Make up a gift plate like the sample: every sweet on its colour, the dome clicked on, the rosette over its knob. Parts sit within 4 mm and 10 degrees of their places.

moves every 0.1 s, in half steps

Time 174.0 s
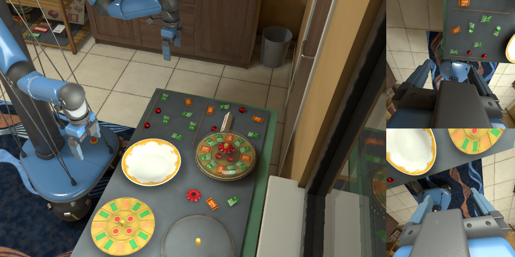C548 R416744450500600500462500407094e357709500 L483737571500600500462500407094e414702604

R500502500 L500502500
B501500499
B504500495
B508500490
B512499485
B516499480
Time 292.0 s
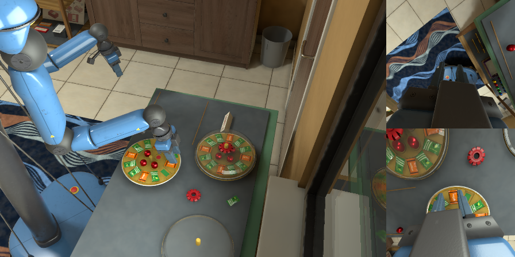C548 R491777462527596501481507402034e395736449 L419774584519598510551499414030e340735541

R614504437502454490500
R614506439500452488500
R612508439500452486500
R612514439500454486500
R612520441500456484500
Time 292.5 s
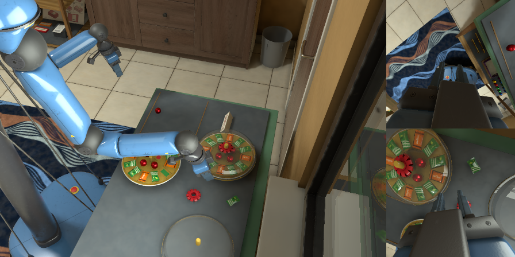C548 R522779445534593516525507404034e420732446 L419774584519598510551499414030e340735541

R608528443498458484500
R600540445498460484500
R583550456498468486500
R563556466498476488500
R536540483500486492500
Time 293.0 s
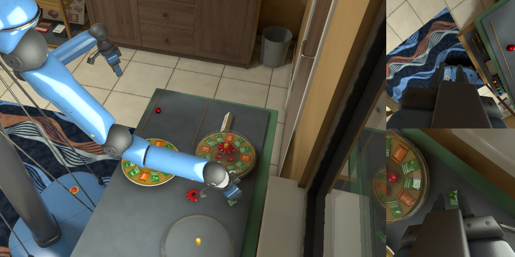C548 R544790432539588526554501416034e444720437 L420774584519598510551499414030e340735541

R512516496
hold
hold
hold
hold
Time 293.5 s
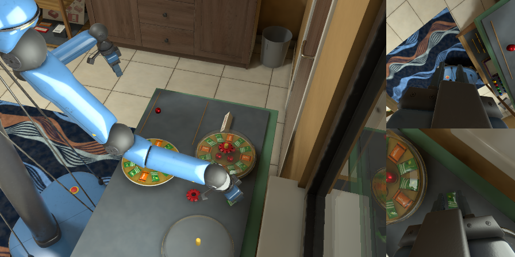C548 R545791432540588526554500416034e447719436 L419774584519598510551499414030e340735541

hold
hold
R498518502
R498532502498500500500
R498530502
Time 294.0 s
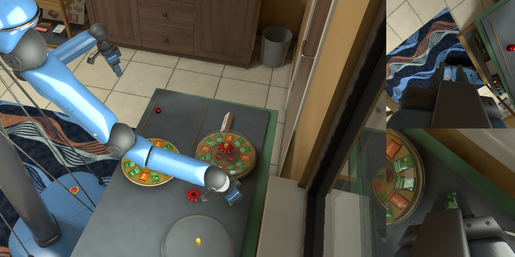C548 R544795433540588525554500416034e448718436 L419774584519598510551499414030e340735541

R500524500500498500497
R500516500500498500496
R502508500500500500500
R500506500
R500504500500500500497
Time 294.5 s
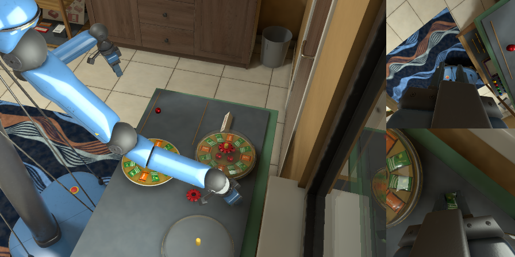C548 R544797433540588526555500416030e449717436 L419774584519598510551499414030e340735541

hold
R502502500500500500497
hold
hold
hold
R490476504500506502500
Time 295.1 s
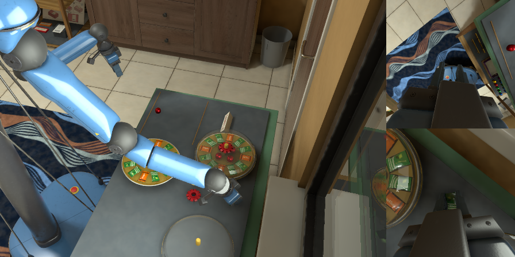C548 R544797433540588526555500416026e449717436 L419774584519598510551499414030e340735541

R474454509500516504500
R444460518498534508500
R419474526498548512500
R405480531498558512500
R403480533496562510500
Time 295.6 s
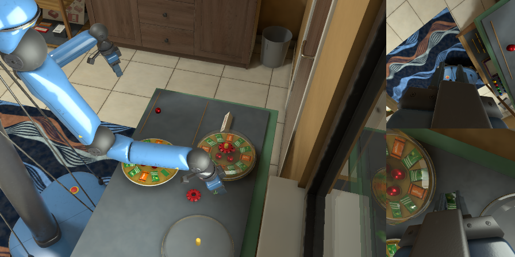C548 R528788438539592511523502403026e427730444 L419774584519598510551499414030e340735541

R401482533496562506500
R401482531496564504500
R401482531496564500500
R401482533496562496500
R399486533496562494500
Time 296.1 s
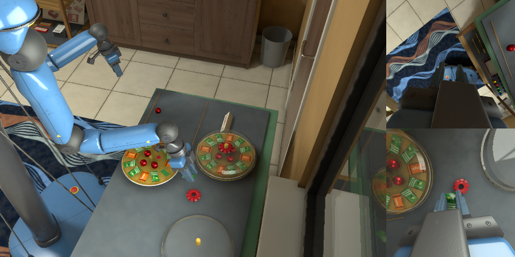C548 R504782446536592487470499405026e401735449 L419774584519598510551499414030e340735541

R401490531496562490500
R413502527496554490500
R431512520496542490500
R460512511498526494500
hold
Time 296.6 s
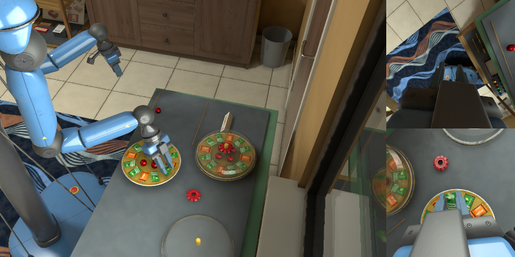C548 R481781453533588466429500430026e386735446 L419774584519598510551499414030e340735541

hold
R500504500
hold
hold
hold
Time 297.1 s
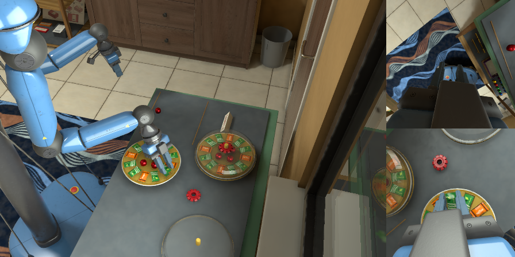C548 R481781453533588467428500430026e386735446 L419774584519598510551499414030e340735541

R500512502
R498522502
R498524500
R500518500
R500514500
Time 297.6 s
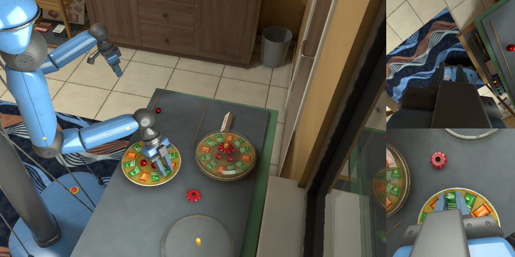C548 R480786453533588466428500430026e386735446 L419774584519598510551499414030e340735541

R500508500500500500505
R500504500
hold
hold
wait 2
R498468514500496502500
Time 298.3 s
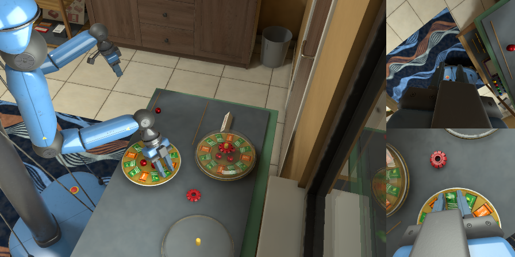C548 R480786453532589466428500430031e386735446 L419774584519598510551499414030e340735541

R495434532500490506503
R490428566500480514500
R485440596501472520500
R481466617501466524500
R480496627503462526500
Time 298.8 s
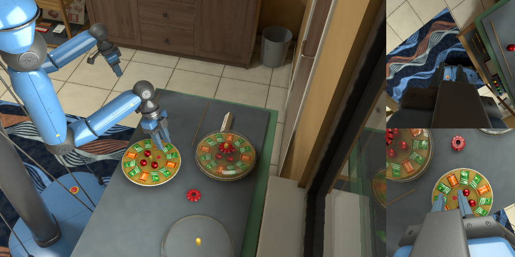C548 R477770473527593473445492417034e395736449 L419774584519598510551499414030e340735541

R480518631505460524500
R478530629507460524500
R478536627507460522500
R480540627507460522500
R480542627509460520500
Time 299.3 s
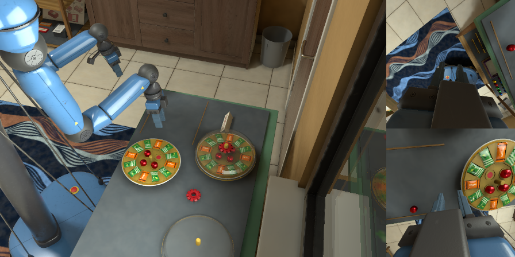C548 R472778508514598485481488403034e407734461 L419774584519598510551499414030e340735541

R480542629511460518500
R478544629513460518500
R480544623513460518500
R483542607512466514500
R484536584510474510500
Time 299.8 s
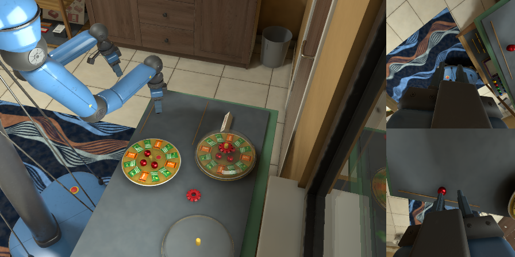C548 R466789543502600498520497402034e417728478 L419774584519598510551499414030e340735541

R491522548506484506500
R496510516
hold
hold
hold
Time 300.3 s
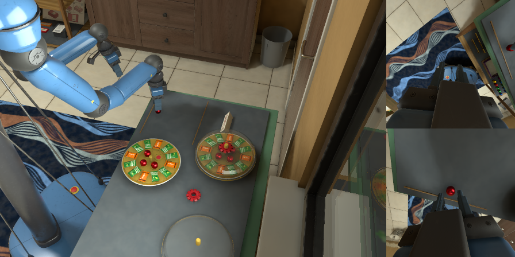C548 R465791547500600499525500403034e419726482 L419774584519598510551499414030e340735541

hold
R502520500
R502536498
R500534498
R500526500502500500497
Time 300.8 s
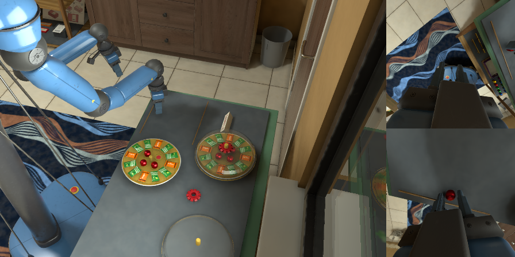C548 R465797547500600500524500403034e419726483 L419774584519598510551499414030e340735541

R500516500
R500510500
hold
R500504500500500500497
R500502500
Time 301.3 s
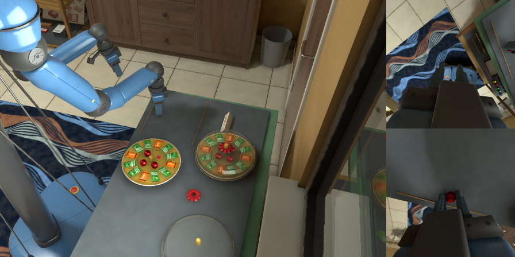C548 R465799547500600500524500403028e420726483 L419774584519598510551499414030e340735541

R500502500500500500497
hold
R500502500500500500497
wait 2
R502476484
R503452462
